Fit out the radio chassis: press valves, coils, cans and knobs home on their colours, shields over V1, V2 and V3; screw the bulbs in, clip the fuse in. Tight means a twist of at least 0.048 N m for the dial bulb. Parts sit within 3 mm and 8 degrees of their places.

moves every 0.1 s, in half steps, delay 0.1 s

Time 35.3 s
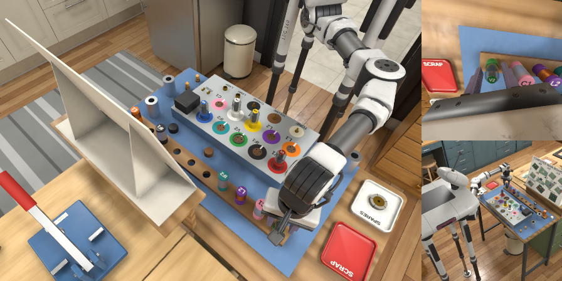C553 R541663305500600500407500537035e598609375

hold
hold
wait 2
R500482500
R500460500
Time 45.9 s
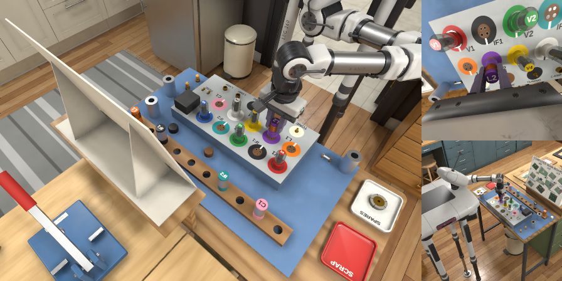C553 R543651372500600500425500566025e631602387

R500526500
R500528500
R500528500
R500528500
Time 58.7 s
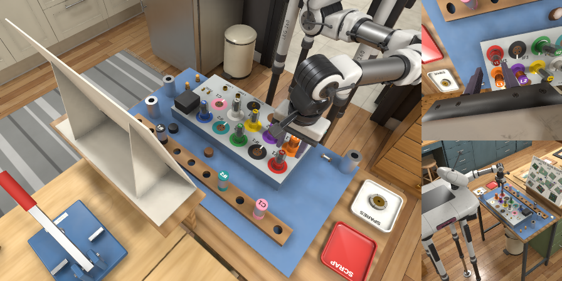C553 R546641344500600500421500561042e624599384

R446532410497490500500
R448534414497490500500
R451532419497490500500
R463524436
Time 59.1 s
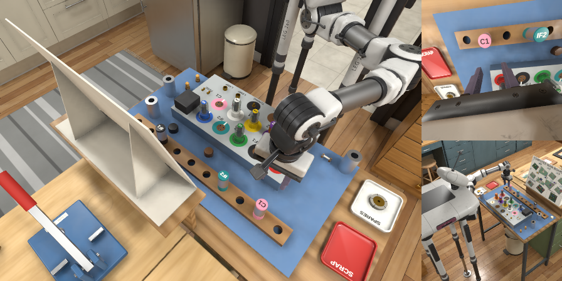C553 R534647323500600500416500554042e601603376

R476516459497496500500
R490508480
hold
R500502500500500500500
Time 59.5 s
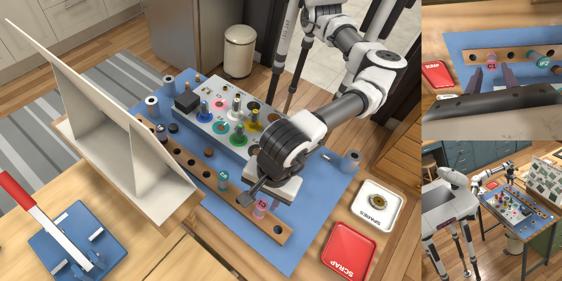C553 R530650315500600499415500552042e595604375

hold
R500504500
R500516500
R500532500
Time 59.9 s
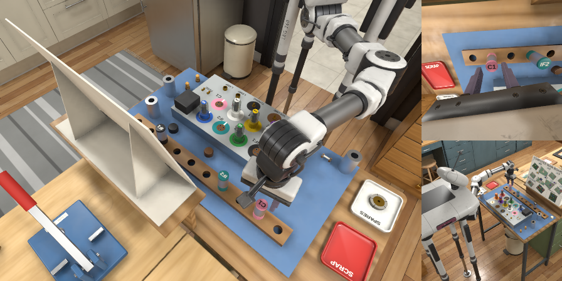C553 R530651315500600499415500552042e595604375

R500546500
R500550500
R502542501
R500528500
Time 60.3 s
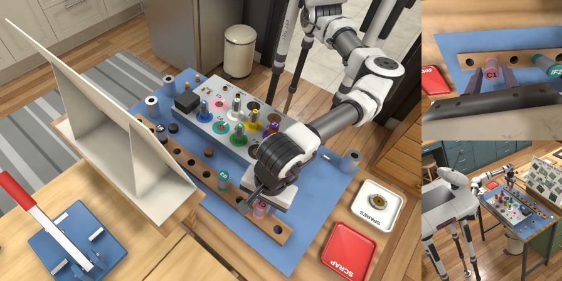C553 R530661315500600499415500552042e596609375

R500514500
hold
hold
R500500500501500498460
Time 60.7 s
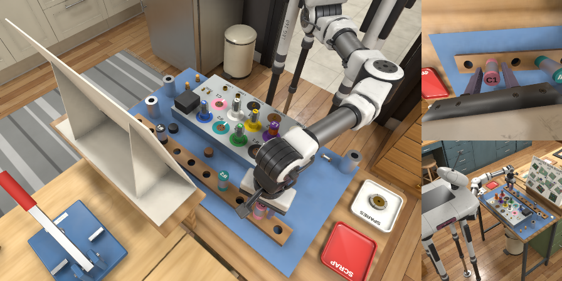C553 R530662315500600499415500552042e597610375

R500500500501500498460
R500500500500500500460
R500500500
hold
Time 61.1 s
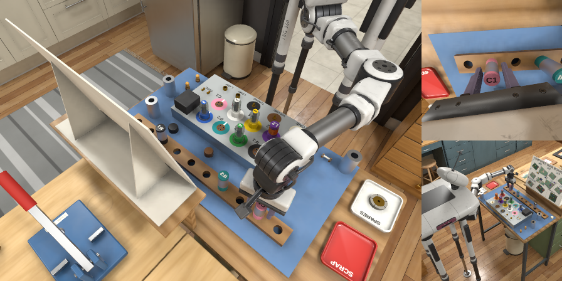C553 R530662315500600499415500552029e596610374

R500500500500500500472
hold
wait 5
R499480502
R498458506
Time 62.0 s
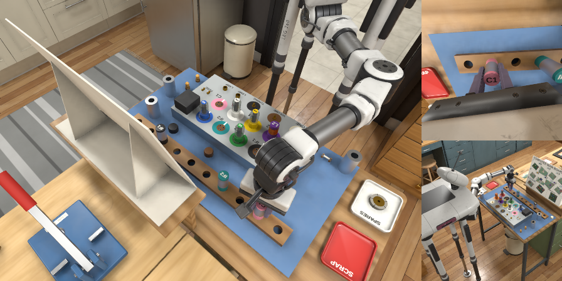C553 R530661315500600500415500552028e596609375

R493430522
R488412541
R484408563
R480416578
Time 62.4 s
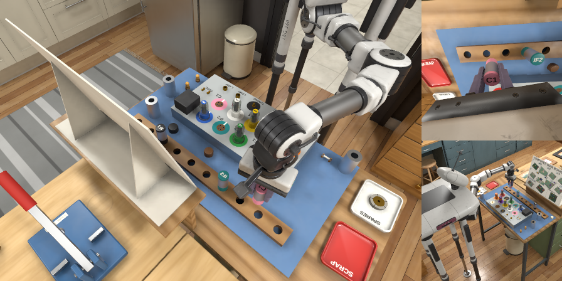C553 R527644323500600499415500552028e598600376

R477428588
R475440594503500500500
R473462603
R471484609
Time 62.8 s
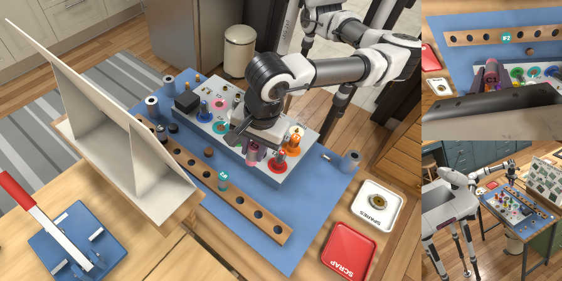C553 R522632343500600499415500552028e602593378

R469496612
R467498614
R467500614
R469500615
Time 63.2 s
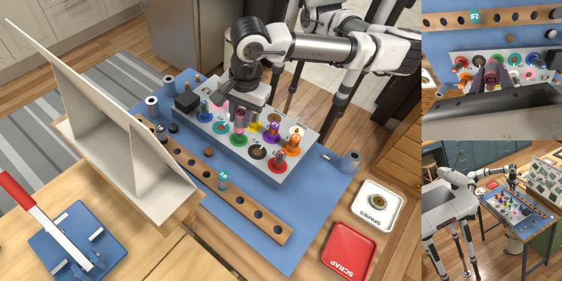C553 R515631367500600499415500552028e602591379

R470500614
R469502612
R470512611
R471526606
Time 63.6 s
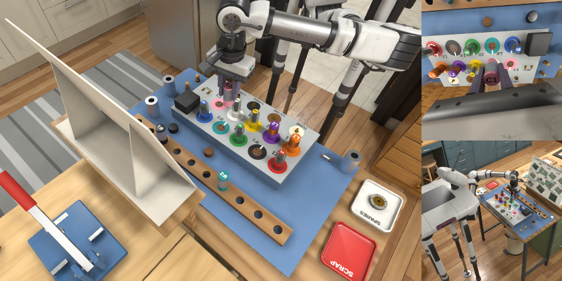C553 R510631387500600499415500552028e598589379

R475552587
R481570564
R490566535
R497546513
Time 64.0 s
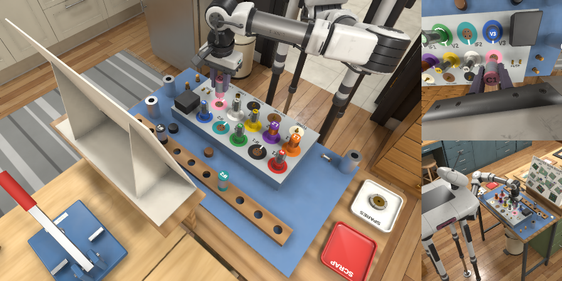C553 R505644405500600500415500552028e589591378

R499524502
R500508500
hold
hold
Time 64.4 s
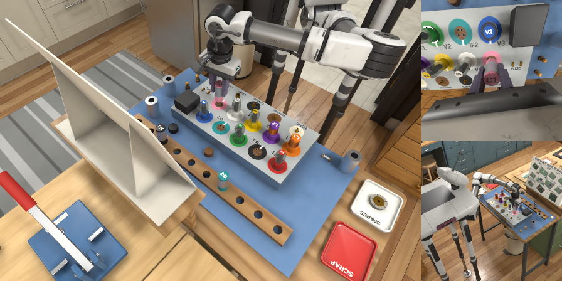C553 R505647405500600500415500552028e589593377

R501510498
R501518498500502500500
R500516500
R500508500
R500510500
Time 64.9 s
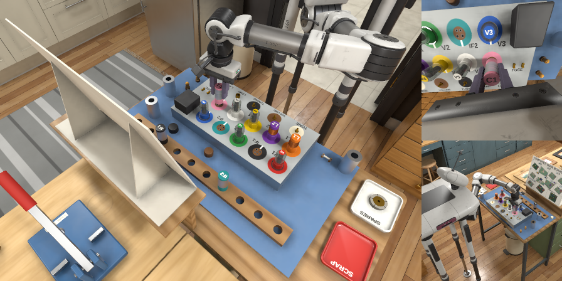C553 R505650405499600500415500553028e589594377

R500518500
R500524500
R500524500499500502500
R500522500
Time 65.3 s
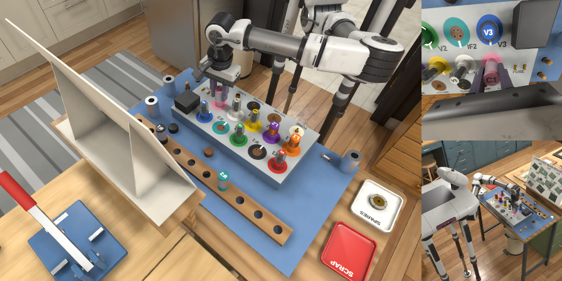C553 R505653405500600500415500553028e589596376

R500528500
R498530499
hold
hold
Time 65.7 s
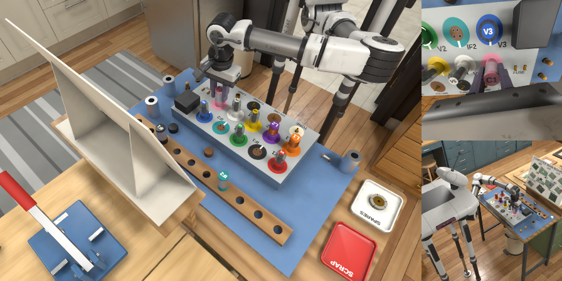C553 R505653405499600499415499553028e589596376

R500514497
R498502499501500498515
R498500499
hold
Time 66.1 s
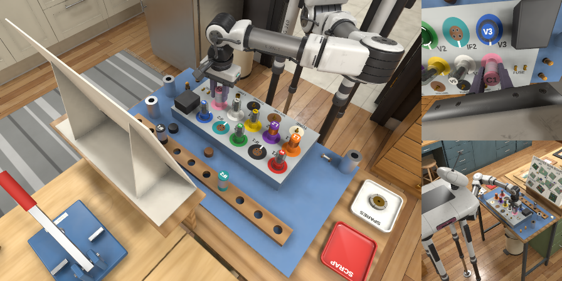C553 R505653405499600499415500553028e589596377

hold
hold
hold
hold
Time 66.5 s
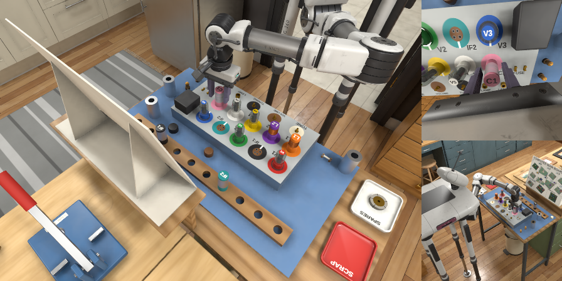C553 R505653405499600499415500553043e589596376

hold
R500480500
R498458499e502474507
R489434491
R473426479500502500500
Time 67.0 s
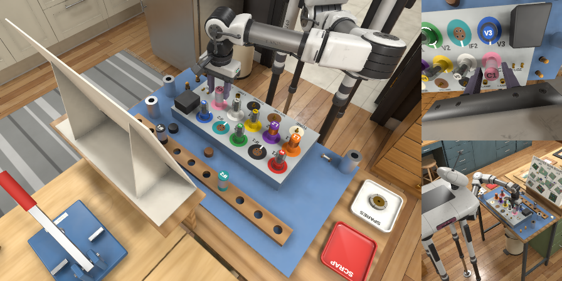C553 R504645404499600499415500553043e589591378

R445446463500506500500
R424476448500510500500
R413504440500510500500
R409520434500510500500
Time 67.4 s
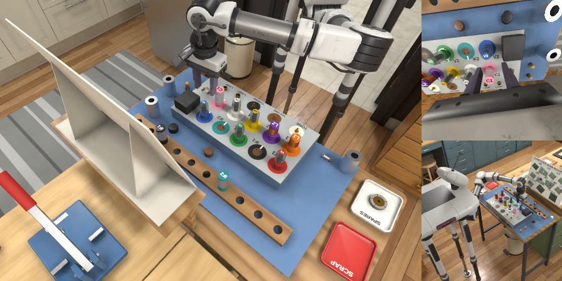C553 R492638396499600500418500557043e581589379

R409532434499510502500
R411540436499510502500
R414542438499510502500
R419538442497510500500
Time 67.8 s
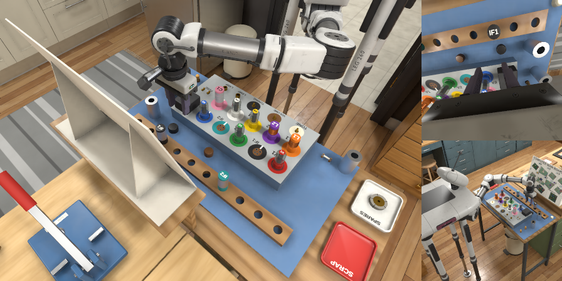C553 R471646381500600501423499563043e560597381

R436530455
R459520471499504502500
R481510485
hold
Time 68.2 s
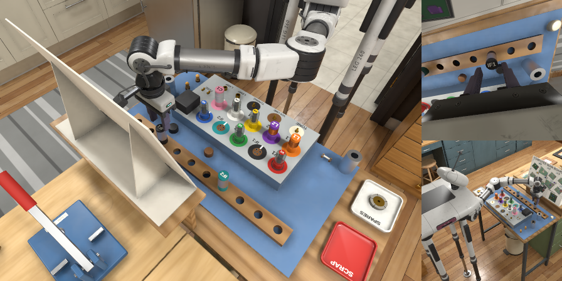C553 R462650374500600500425499566043e550600384

hold
hold
hold
R500516500
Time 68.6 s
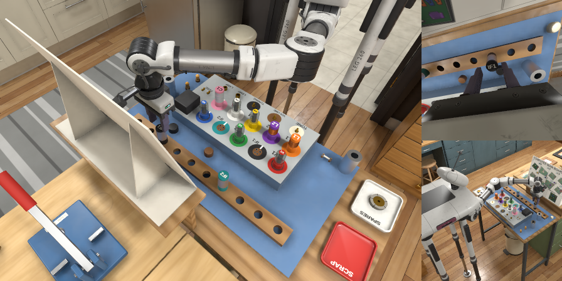C553 R462650374499600500425499566043e550600384

R500534500
R500548500
R500550500
R500542500
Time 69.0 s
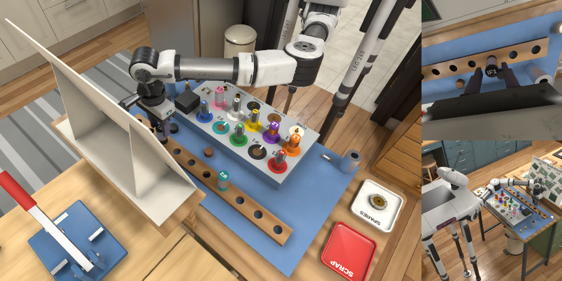C553 R461659374499600500425499566043e551604383

R500530500
R500514500
R500504500
hold
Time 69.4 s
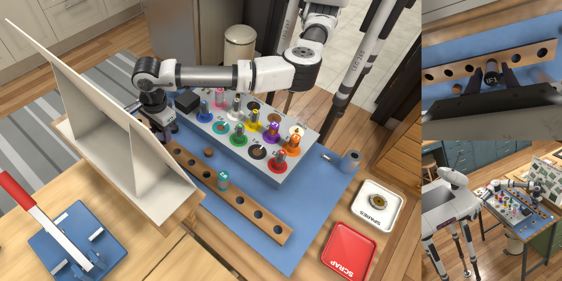C553 R461663374499600500425499566043e551606382

R500500500500500500460
R500500500500500500460
R500500500500500500460
hold
R500500500500500500470
hold
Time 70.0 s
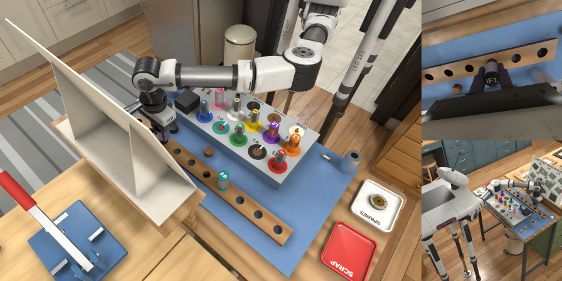C553 R461663374499600500425499566028e551606382

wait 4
R500482500
R504460498
R519432495
R540416491
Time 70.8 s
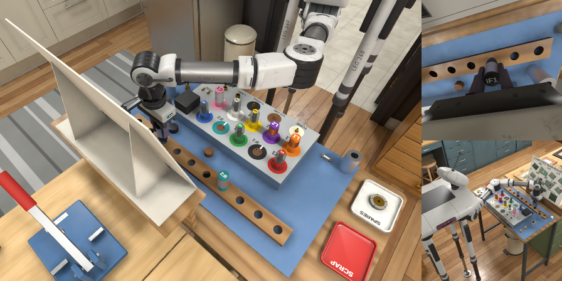C553 R463655373499600500425499566028e552602382

R558412487
R573420484
R580426481501500498500
R586434481
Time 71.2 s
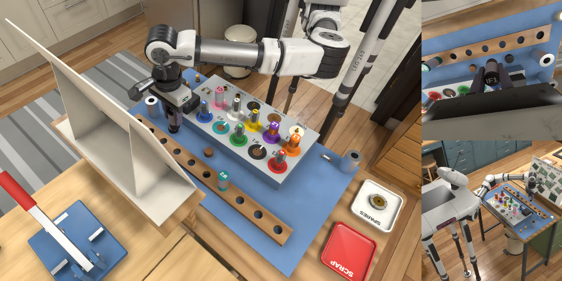C553 R477637370499600500425499566028e565593380

R596452478
R602474476
R606488474
R608496475
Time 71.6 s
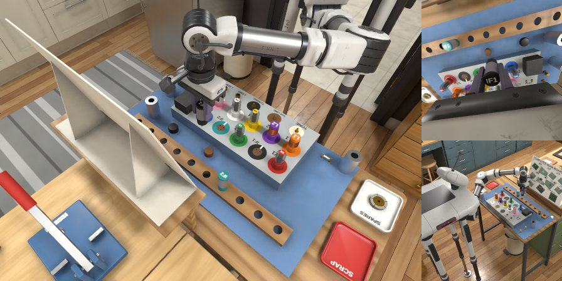C553 R499630365499600499425500566028e585590378

R608500475
R606504474
R602518476e593510514
R593536478
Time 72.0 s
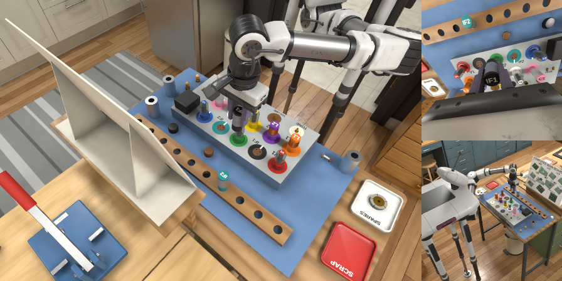C553 R521632360499600499425500566028e607592380

R568560484
R541574489
R519566495
R506544499
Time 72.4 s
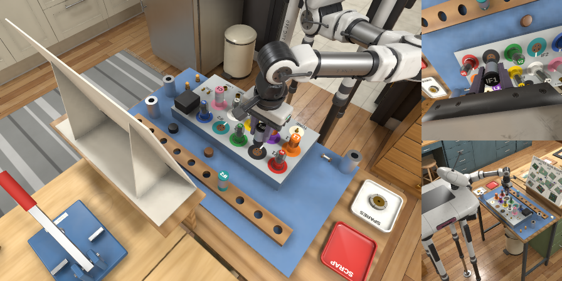C553 R531645358499600500425500566028e617599381

R502520501
R499506502
hold
hold
R501510498
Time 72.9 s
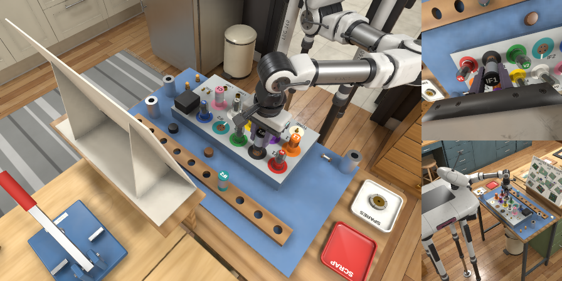C553 R532648358500600500425500566028e617600381

R501518498
R500518500
R500514500
R500518500
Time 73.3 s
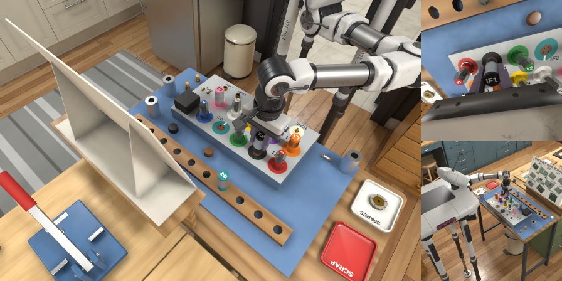C553 R532651358500600500425500566028e618602380

R500526500
R498528499
R500526500
R498528499
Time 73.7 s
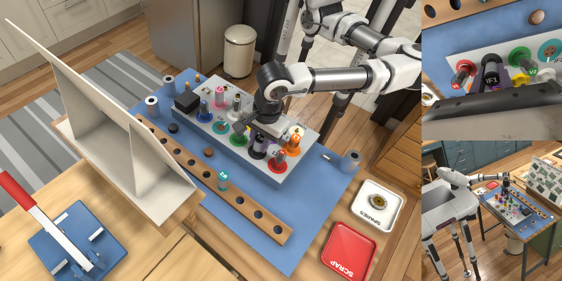C553 R532654358499600499425500566028e618603380

hold
hold
R500514497
R500502497500500500515
R498500499
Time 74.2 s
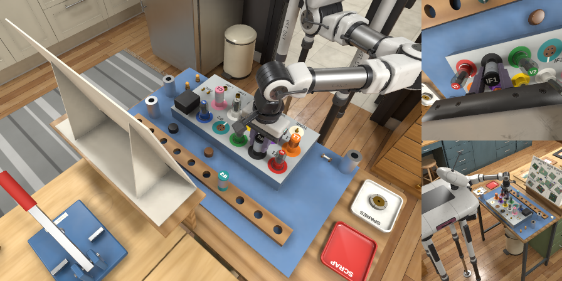C553 R532654358500600499425500566028e618603380

hold
hold
R500500500
hold
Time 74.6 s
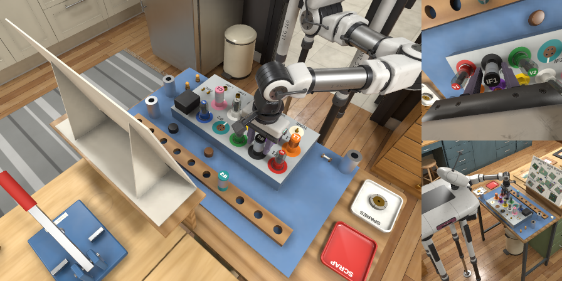C553 R532654358499600499425500566043e618603380

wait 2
R492498491
R481494482
R463488466
R447486451
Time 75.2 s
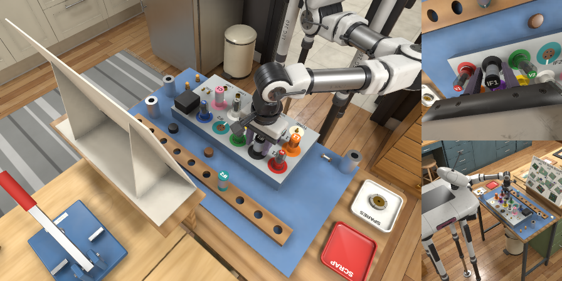C553 R529653355499600499425500566043e613603379

R435486440
R429490435
R432494437
R440498443
